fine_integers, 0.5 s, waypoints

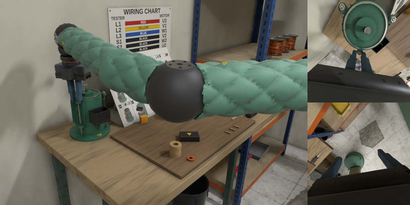R 686 -276 1133, 0 0 -100, 0 -100 0, 110. L 571 982 974, 0 -1 -100, -54 -84 1, 15. Base. Camera -301 958 1296, 89 -27 -38, -29 -96 0
68590,-27610,113325,31397,3,-33,11000,57104,98170,97351,30108,-8770,-18,1520,0,0,0

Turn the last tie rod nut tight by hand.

68566,-27635,113335,31402,2,-17,11000,57056,98019,97329,30945,-5220,-4,626,-4,-4,-1
